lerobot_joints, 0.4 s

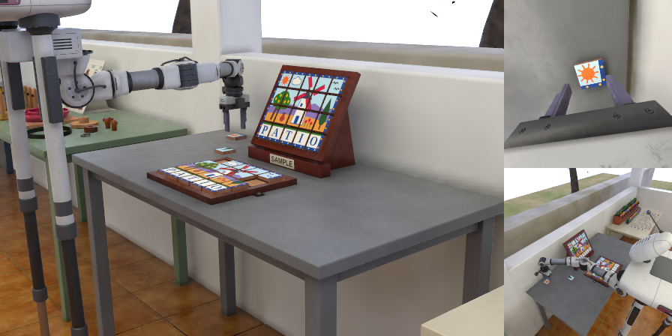R joints 10 92 -96 44 -84 87 -58, 918 146 47, 0 0 -100, 100 4 0, 65. Torso joints 596. Base. Camera -465 -1823 512, 58 78 -25, 80 -60 -3
{"j1.pos": 9.8, "j2.pos": 91.9, "j3.pos": -95.9, "j4.pos": 44.0, "j5.pos": -84.3, "j6.pos": 87.4, "j7.pos": -58.0, "grip.pos": 59, "t1.pos": 595.9, "forward.pos": 0.0, "left.pos": 0.0, "turn_left.pos": 0.0}

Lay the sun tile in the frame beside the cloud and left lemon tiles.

{"j1.pos": 7.4, "j2.pos": 90.8, "j3.pos": -96.3, "j4.pos": 39.8, "j5.pos": -84.8, "j6.pos": 86.4, "j7.pos": -59.8, "grip.pos": 59, "t1.pos": 595.9, "forward.pos": 0.0, "left.pos": -0.1, "turn_left.pos": 0.0}
